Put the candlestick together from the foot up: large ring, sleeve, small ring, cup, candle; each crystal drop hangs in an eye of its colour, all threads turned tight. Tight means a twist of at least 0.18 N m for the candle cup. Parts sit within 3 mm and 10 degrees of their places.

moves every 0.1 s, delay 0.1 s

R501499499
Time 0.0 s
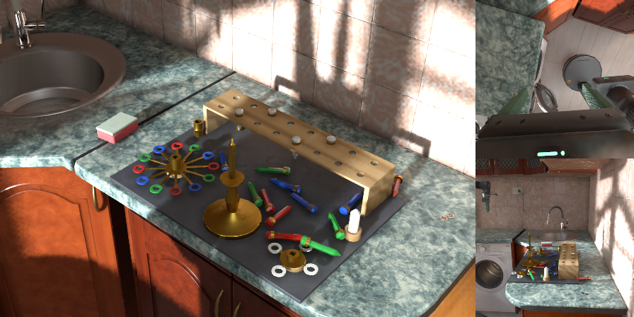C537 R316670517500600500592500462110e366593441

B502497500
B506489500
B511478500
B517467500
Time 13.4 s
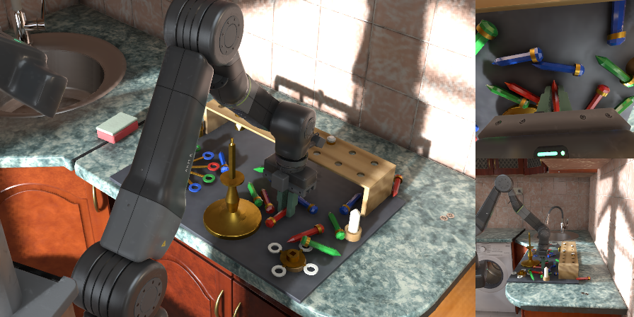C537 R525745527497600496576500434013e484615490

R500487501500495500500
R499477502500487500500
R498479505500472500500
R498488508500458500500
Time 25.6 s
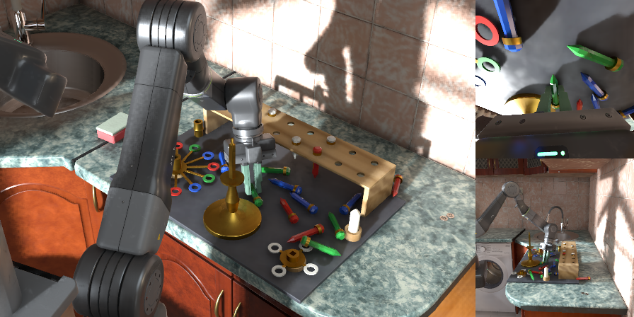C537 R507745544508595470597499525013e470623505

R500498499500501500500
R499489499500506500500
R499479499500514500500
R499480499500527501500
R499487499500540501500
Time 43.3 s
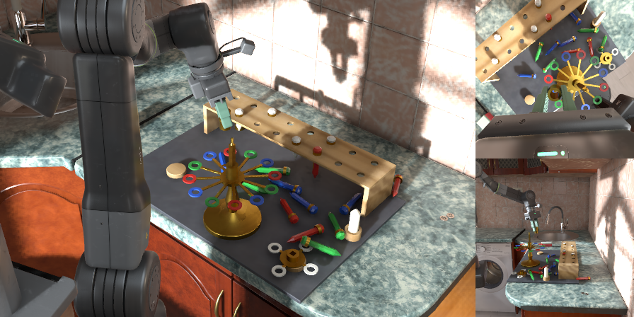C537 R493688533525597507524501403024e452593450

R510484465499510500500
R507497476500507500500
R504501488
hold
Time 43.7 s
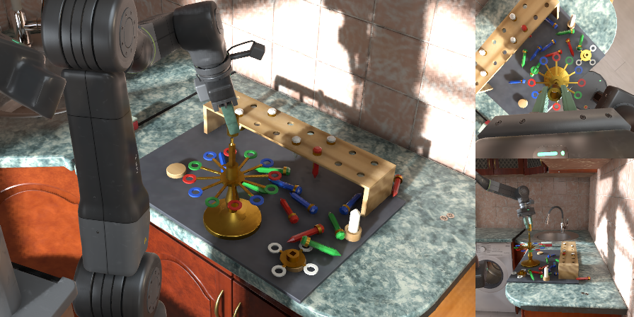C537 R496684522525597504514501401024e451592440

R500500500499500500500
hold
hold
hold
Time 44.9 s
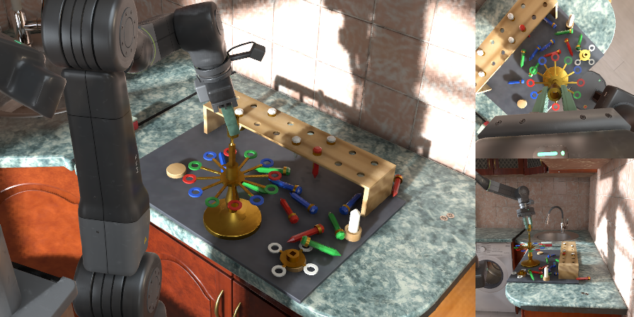C537 R496685522525597503514500401024e451592441

R499508500
R498517501501501499500
R499523501
R500526500
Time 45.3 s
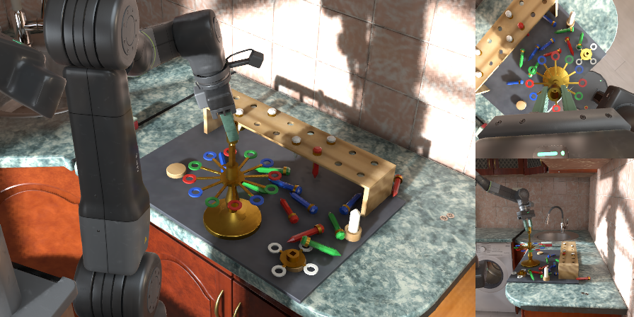C537 R496691522526596504513500401023e452592444

R500529499
R500527499
R501520500
R501513500500500500511
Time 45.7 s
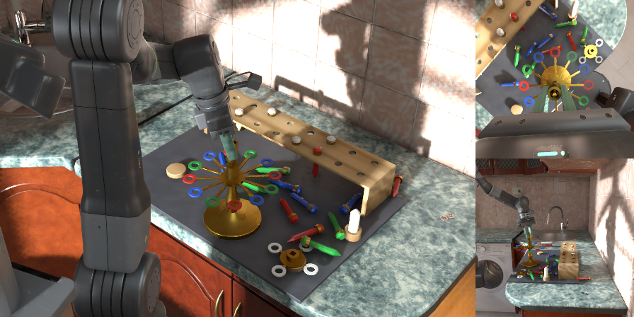C537 R495702522526596504513501401023e453593450

R501506500
hold
hold
hold
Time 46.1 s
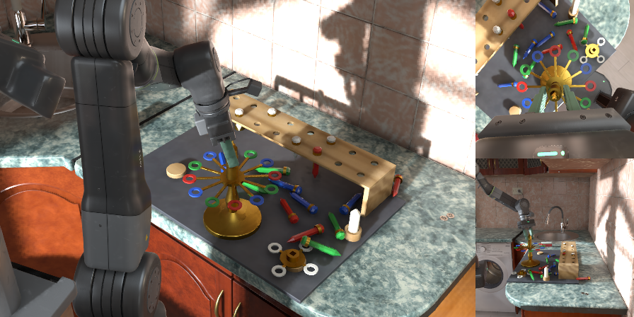C537 R496704522526596504513501401034e453593451

hold
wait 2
R490494498
R480488494500500500504
R480487483
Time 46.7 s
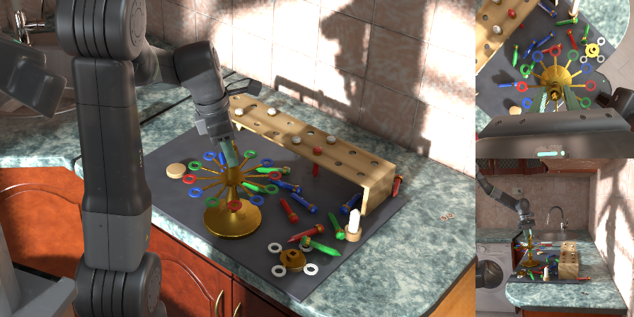C537 R493702522526596504513501401034e452592448

R488491472
R503499462
R516507456
R524512455499501501500
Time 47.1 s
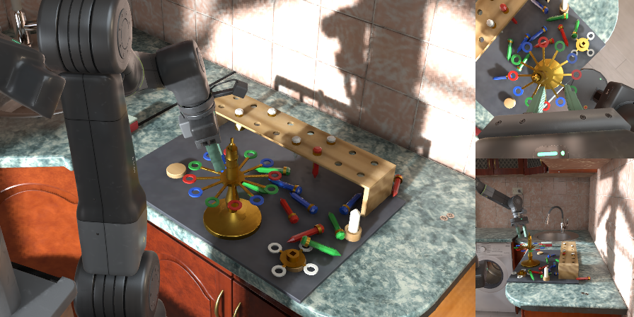C537 R490700509526596504513501401038e450591434

R527514458499502502500
R532518466499504505500
R536522476499507508500
R540526490499509510500
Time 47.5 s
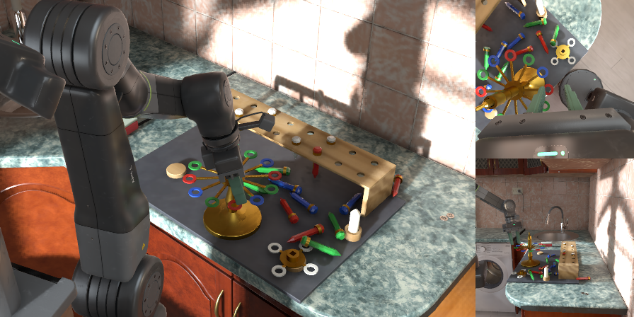C537 R503707492520598502508501400038e451591435

R541528501499511512500
R542528509499512513500
R540527513500512513500
R538528513501512513500
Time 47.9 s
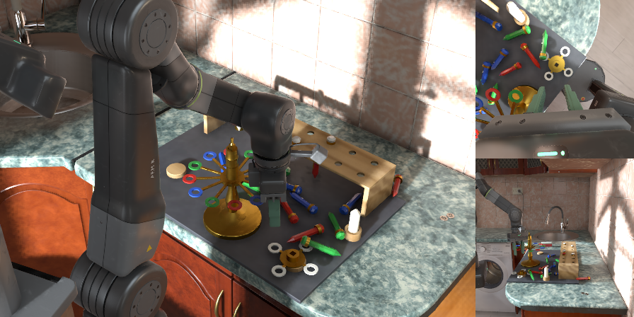C537 R521719493502600500492500400038e470596456

R534528512502511512500
R523526509502507508500
R510522505501503503500
R501513501500501501500
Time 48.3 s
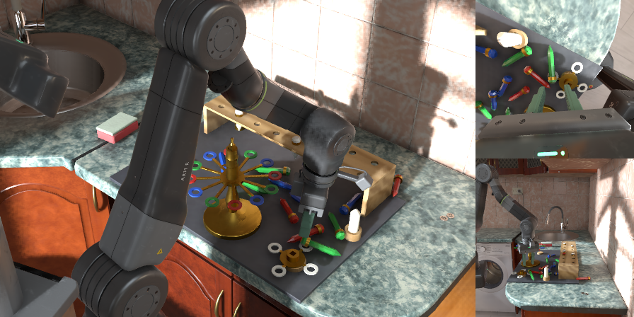C537 R533731498486599503479500402038e487604467

hold
hold
hold
R499499500
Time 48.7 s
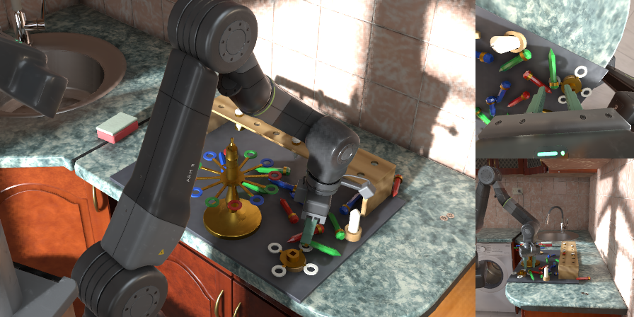C537 R533733498486599502478499402038e488605468

hold
R498499500
R498499500
hold
hold
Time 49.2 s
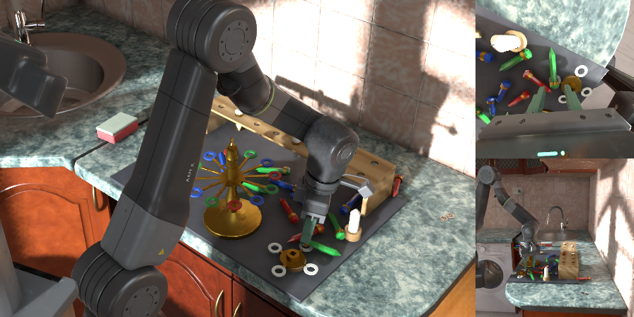C537 R533733498486599502478499402038e488605468

R498507500
R497515500501501499500
R496517500
R496514500
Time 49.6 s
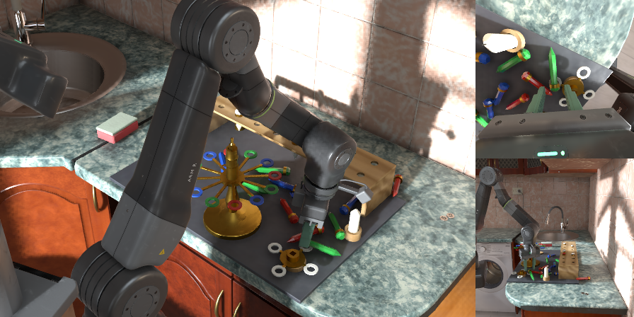C537 R532739498487599503477500403038e490607470

R497509500
R499504500500500500462
R499501500
hold
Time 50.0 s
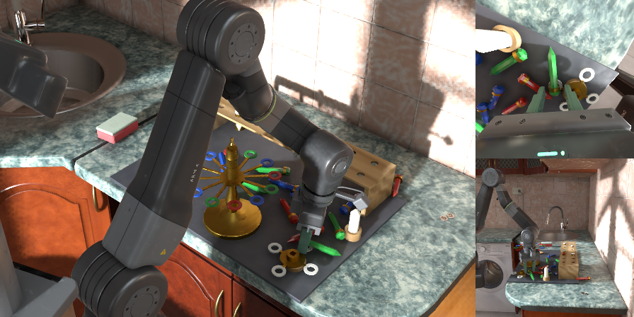C537 R532741499487599503477500403038e491608472

hold
hold
hold
R499497499
R498486500501500501500
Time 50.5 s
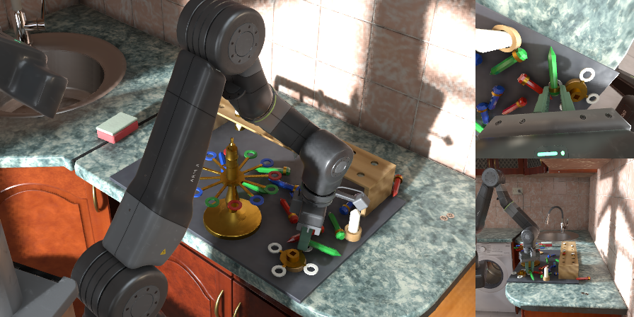C537 R532741499487599503477500403020e491608472

R496473501502502504500
R491463504504506513500
R485459507506509522500
R482459510509511527500
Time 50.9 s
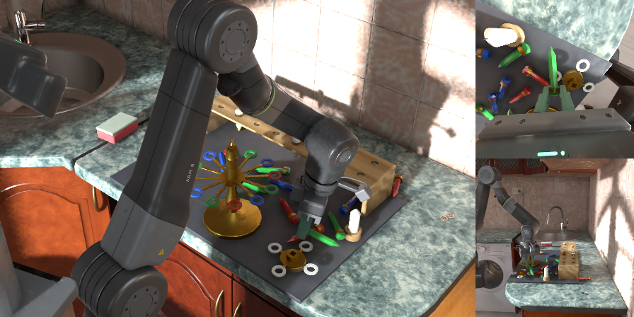C537 R529729500474596509471501404020e489604465

R481461512511512529500
R481461513513512529500
R482461514514512529500
R483461513515513528500
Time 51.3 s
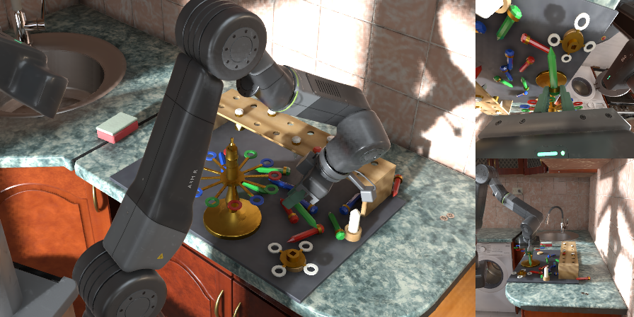C537 R522712505441575531455501411020e493604460

R484461513516513527500
R485461513518512526500
R487464512518512524500
R490476509515510519500
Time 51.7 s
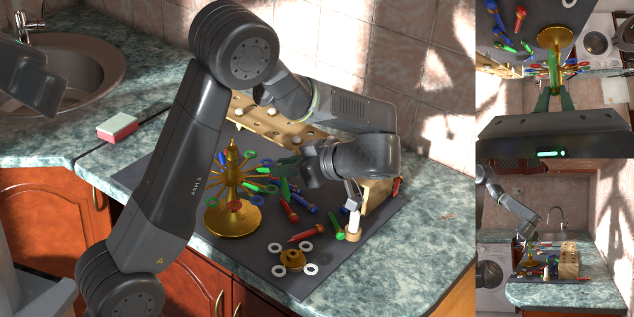C537 R515696511427538557439501421020e497605455

R493489506511507513500
R496497503506504507500
hold
hold
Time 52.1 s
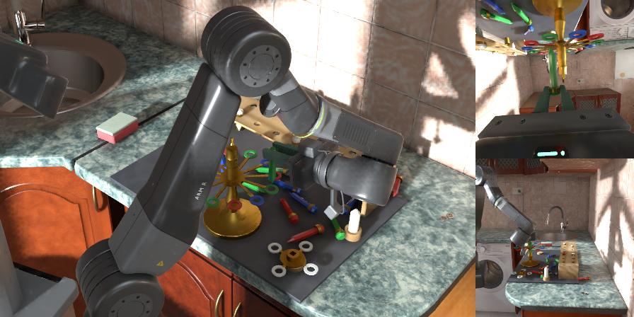C537 R513691514428517567432500427020e500607455

hold
hold
R498500500
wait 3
R499505499
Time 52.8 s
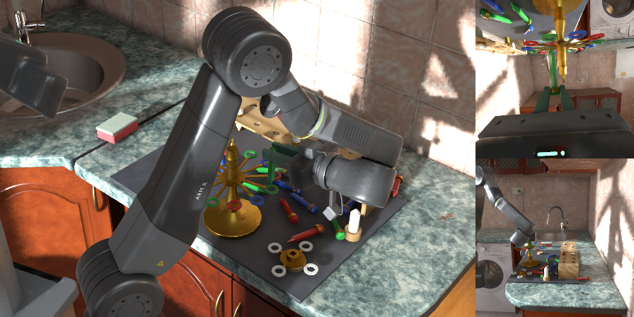C537 R513692514428518567432501427020e500607455

R499511499500499499500
R499517500
R499521500
R499524499
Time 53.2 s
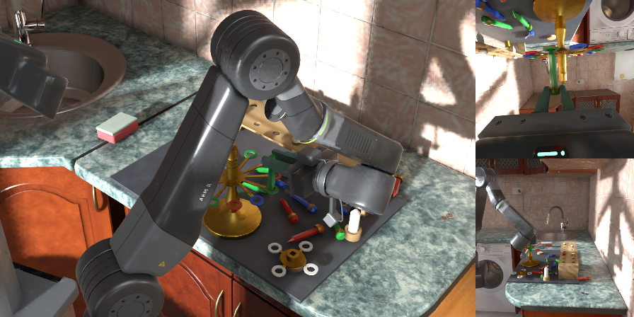C537 R513699514428518567432501426020e505610457

R499525499
R498525500
R498523500
R498517499
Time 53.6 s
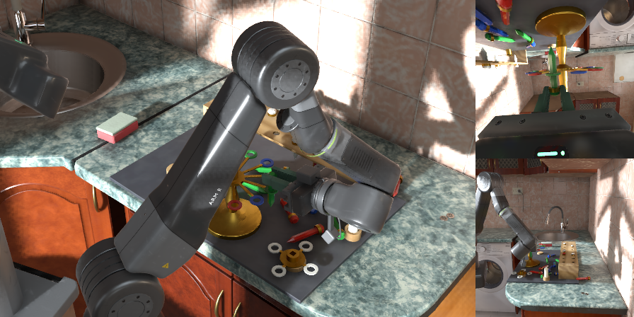C537 R513709514428518567432501426020e512616461

R499510499500500499512
R499504500
R499501500500500500500
hold
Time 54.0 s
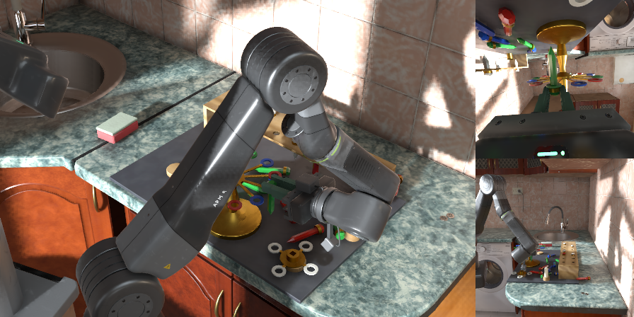C537 R513712514428518567432501426032e514618462

hold
hold
hold
R498488499
R499478498499500498510
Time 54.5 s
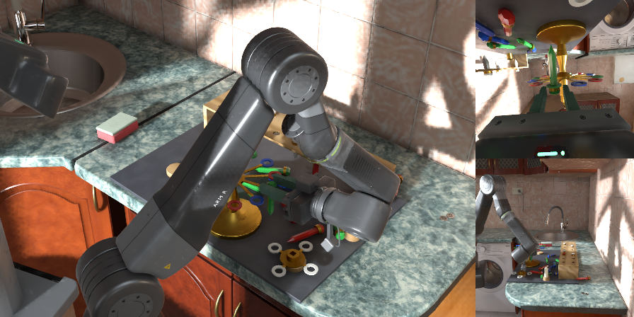C537 R513711514428518567432501426032e513617461

R501484493492500491500
R503497488485499484500
R505509484481498480500
R506517483480498478500
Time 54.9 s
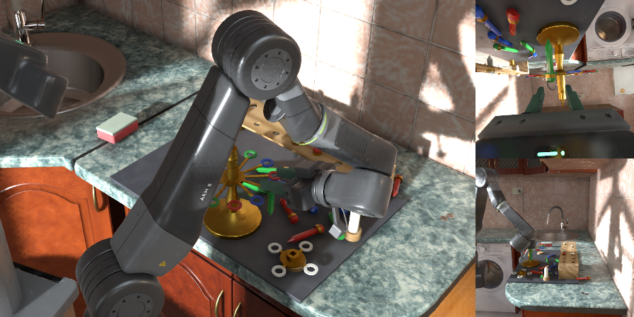C537 R515710508435549558434500425042e500607457

R507520483481498477500
R507520482481498477500
R508519481480498477500
R508519481480498477500
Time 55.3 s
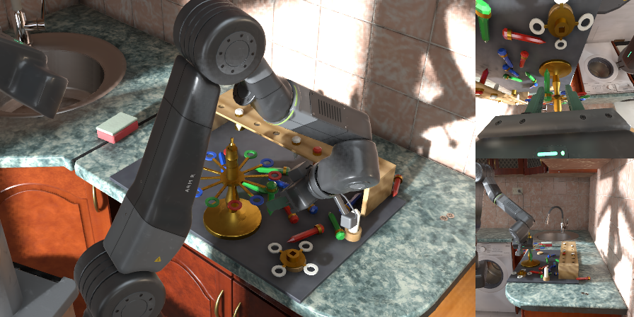C537 R519718500456582537436500423042e488601456

R509519481481499477500
R509518481481499477500
R509518481481498477500
R509519482482498478500
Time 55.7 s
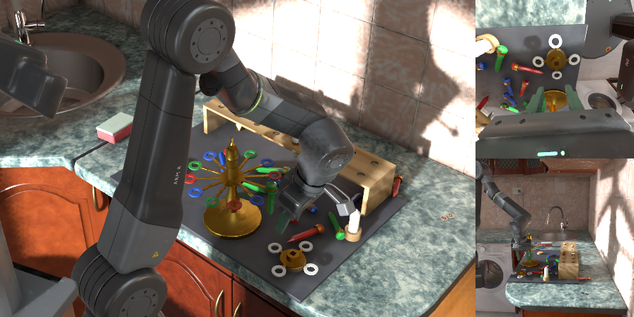C537 R523726493483598514438500422042e478598457

R507521487487499483500
R503520492493499490500
R501513496497500495500
R500504498499500498500
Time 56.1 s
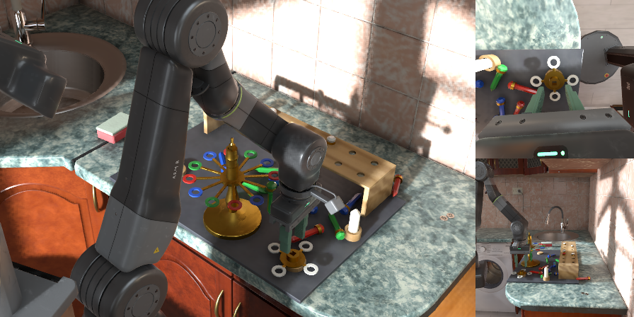C537 R526733489500600501439501421042e478599462

R499500499
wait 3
R500500499
hold
R500500499
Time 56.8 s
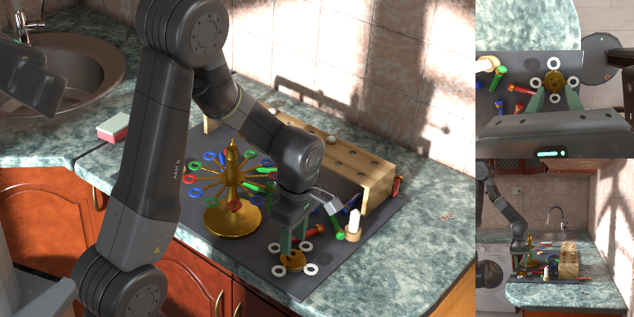C537 R526733489500600501439501421042e478600462

hold
hold
R499508499
R500515500499500500500
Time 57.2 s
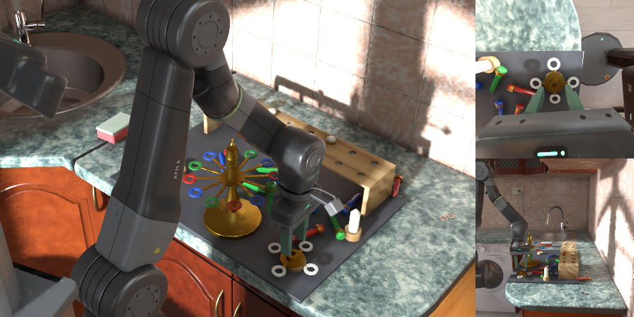C537 R526735489500600501439501421042e479600463

R500517500
R500515500
R499509499
R499504499
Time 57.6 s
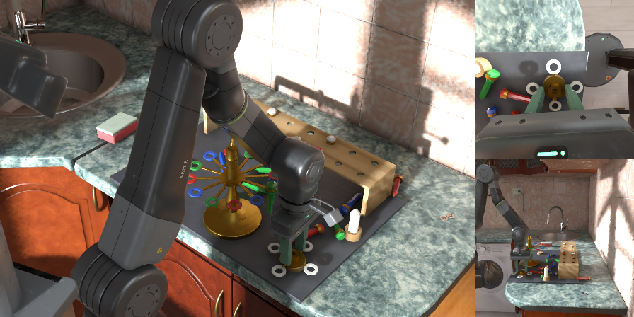C537 R526741489500600500439500421042e483603468

hold
hold
R500499500500500500460
R500499500500500500460
R499499500500500500460
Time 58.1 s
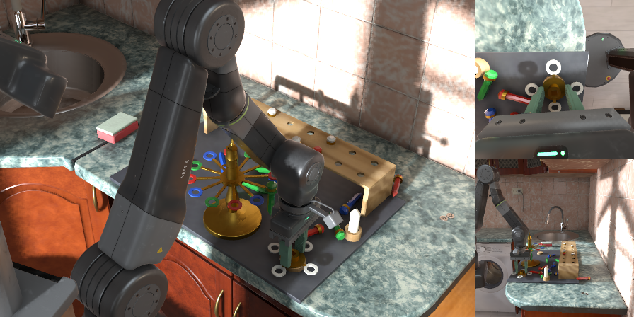C537 R526741489500600500439500421042e484603468

hold
R499500500500500500470
hold
R500498499
R500488499
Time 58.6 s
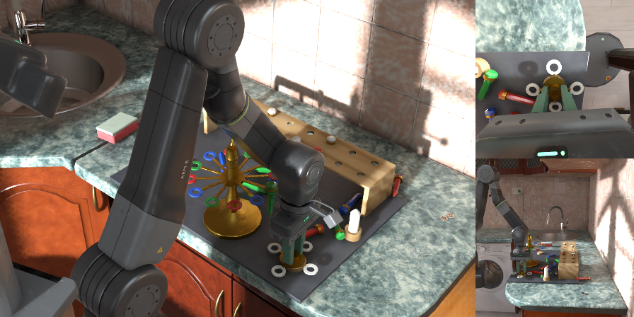C537 R526741489500600499439500421025e484603468

R499475500
R499462500
R499454499
R499450499
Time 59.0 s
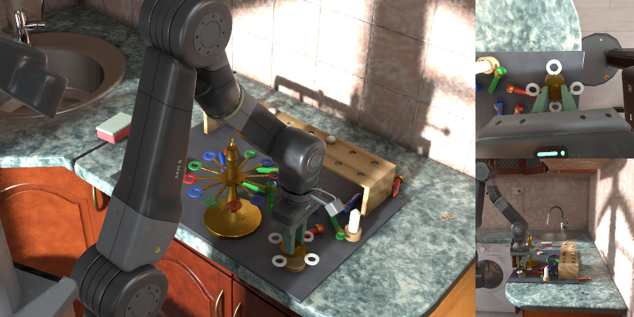C537 R526729489500600500439500421025e474597458

R498448501500501500500
R495449504
R491451508
R485455516
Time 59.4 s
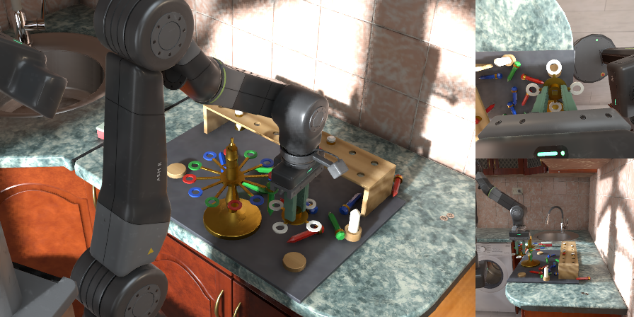C537 R524704491500600500438500421025e463593446

R479460523
R473467528
R470473531500501501500
R468478534
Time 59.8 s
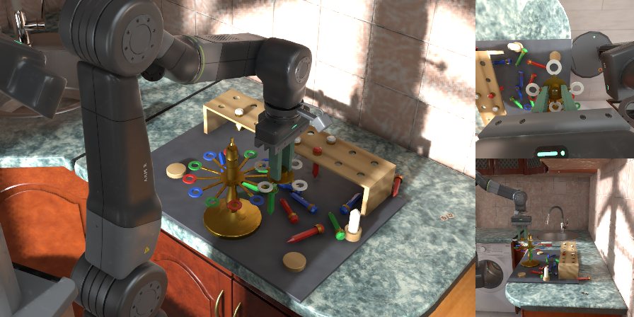C537 R515691500500600499438500421025e456592441

R467481536
R466487536
R467494534
R475504526
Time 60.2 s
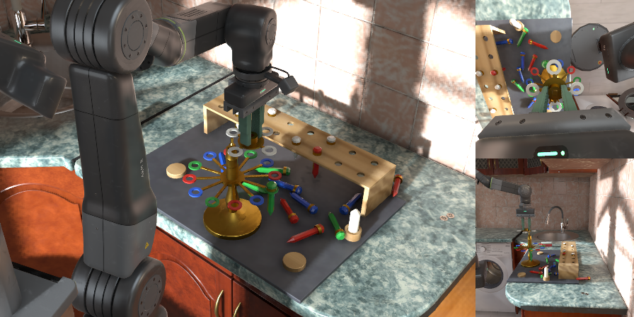C537 R501683516500600499438499422025e454592444

R485512517
R493510508
hold
hold
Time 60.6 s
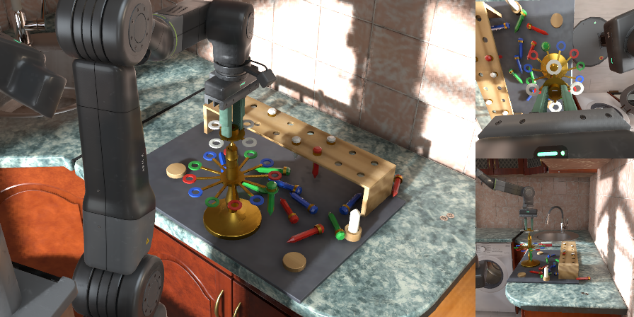C537 R495687522500600499438499422025e455592447

hold
hold
R500505499500501499500
R501512498
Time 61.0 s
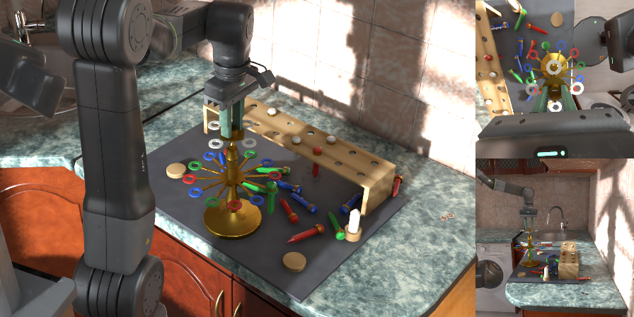C537 R495688522500600499437500422025e455592448

R500516498
R500516499
R500512500
R500508500500500500511
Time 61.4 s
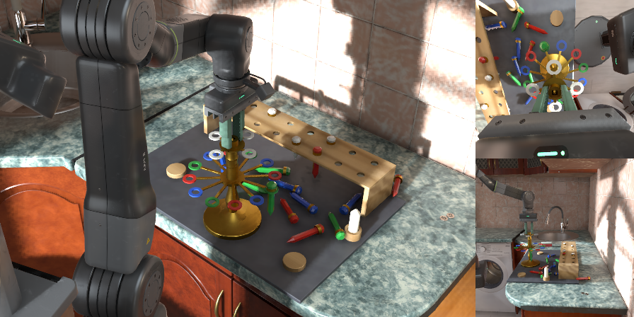C537 R495694522500600499437500422025e456593450

R500504499
hold
hold
hold
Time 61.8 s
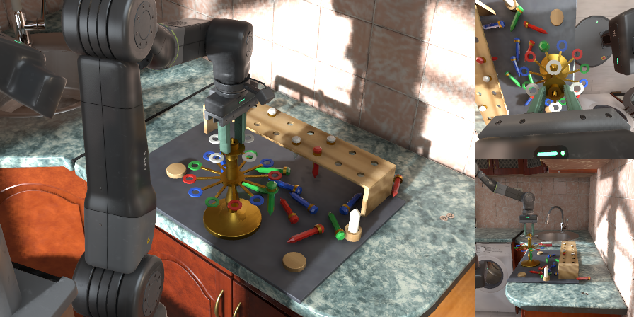C537 R495696522500600499437500422036e456593451

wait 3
R499486500
R500475504501501500503
R501482520502504502500
R502497539503508504500
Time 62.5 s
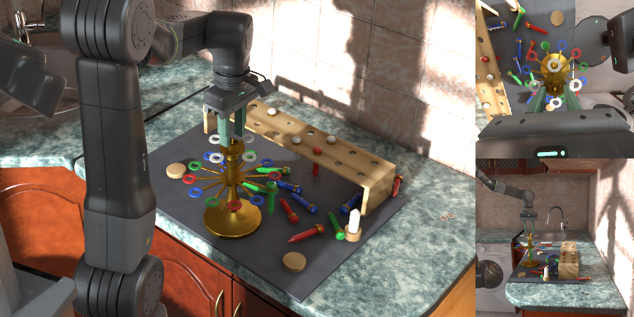C537 R495689524500600500436500423036e456593451

R503510551503510504500
R503516553504510504500
R503518553505511504500
R503519552506511504500
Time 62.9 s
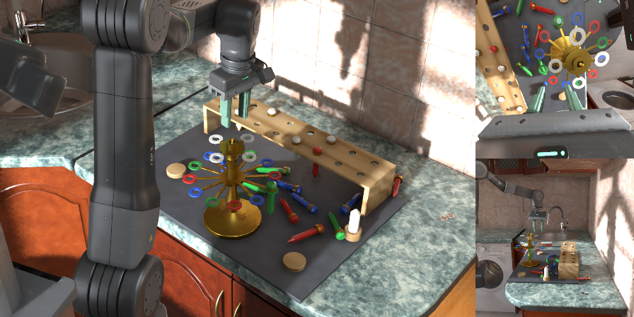C537 R496694545494600505426499433039e461599469

R503519553506511503500
R503518553505511503500
R503518553505511503500
R503518552506511503500
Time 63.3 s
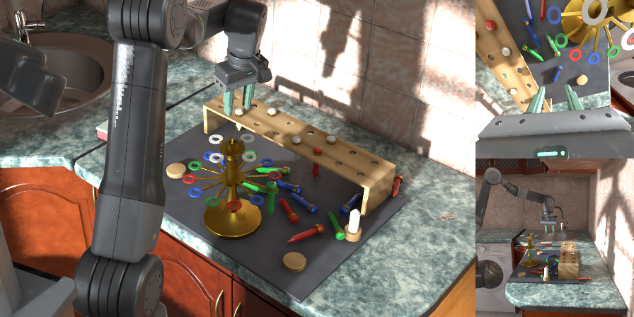C537 R498702569491599514416499446039e465608487

R503518552507510503500
R503519549506510502500
R501520536504507501500
R499520520503503501500
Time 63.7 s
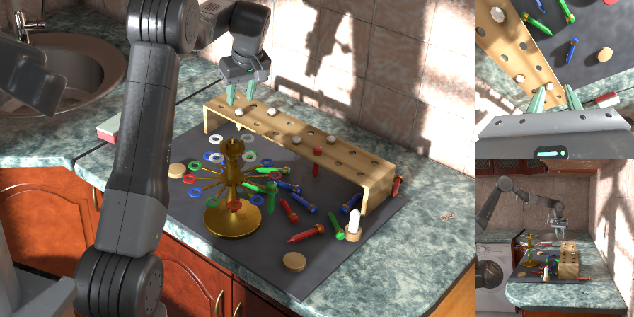C537 R499711591490597522408500460039e468618501

R500512508502501500500
hold
hold
hold
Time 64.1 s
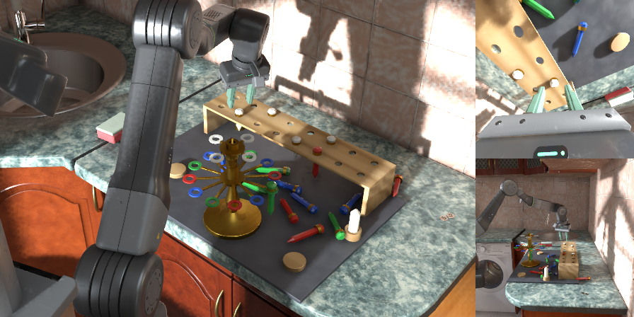C537 R499715594490596524408500461039e468620503

hold
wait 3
R500507500500501500500
R499515502
R499518503
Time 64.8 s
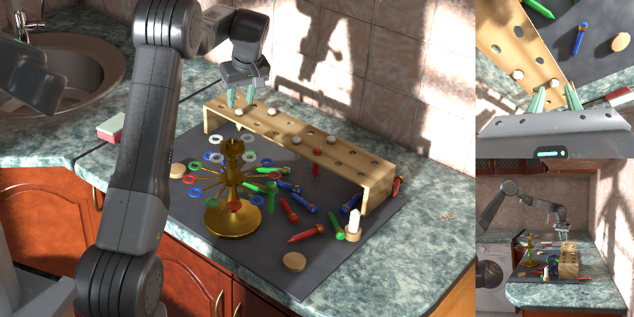C537 R499717595490596524408500462039e469622505

R499515503
R499509501
R499503500
hold
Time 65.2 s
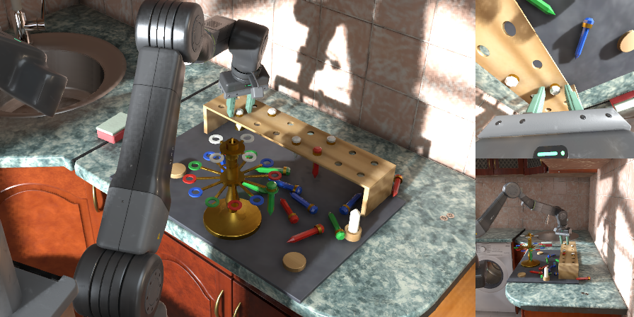C537 R499723596490596524408500462039e469624507

R500500499500500500461
hold
hold
hold
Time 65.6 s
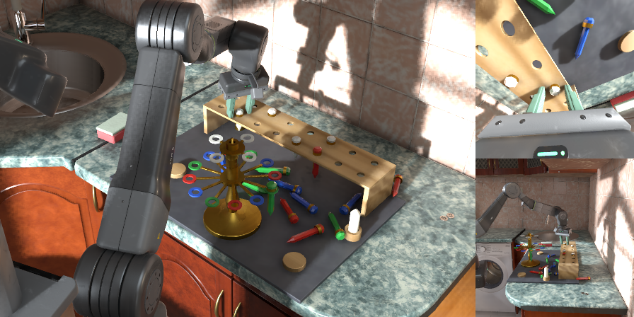C537 R499723596490597524408500462038e469624507

hold
hold
R500497499
R500487499
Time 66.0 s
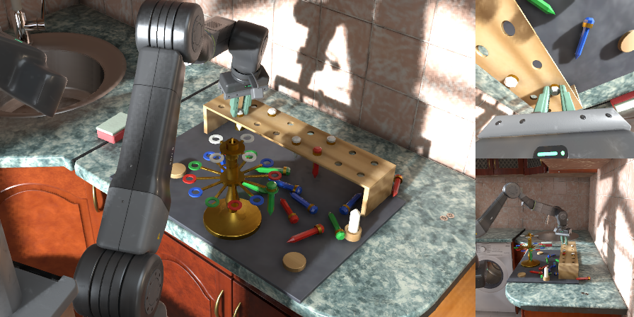C537 R499723596490597524408500462020e469624507

R500475499
R500465497
R500460494
R501462481500498500500
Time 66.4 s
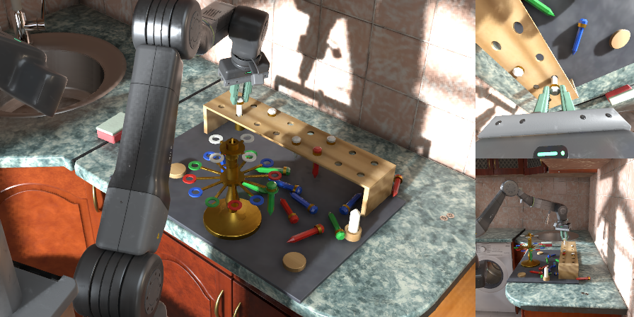C537 R499710595490596524408500462020e468619502

R502468467500496500500
R502474457500495500500
R502477453500495500500
R502479451500495500500
